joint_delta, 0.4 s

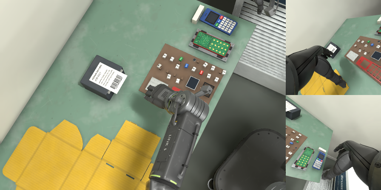R joints 130 58 -118 123 77 -68 67, 492 -209 1057, 0 0 -100, 100 0 0, 53, tips 13 -5 104, 13 83 105, 5 37 63, -9 34 56, -18 33 50. L joints 120 55 -115 127 68 -69 78, 484 176 1012, 0 0 -100, -100 0 0, 81, tips 13 10 103, 18 -89 104, 3 -90 105, -11 -90 102, -24 -88 86. Torso joints 681. Camera 267 378 2010, 27 -16 -95, -73 -68 -9

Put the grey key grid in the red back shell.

R497500499501495502503473t500520486i500481487m500499500r500500499l500500500
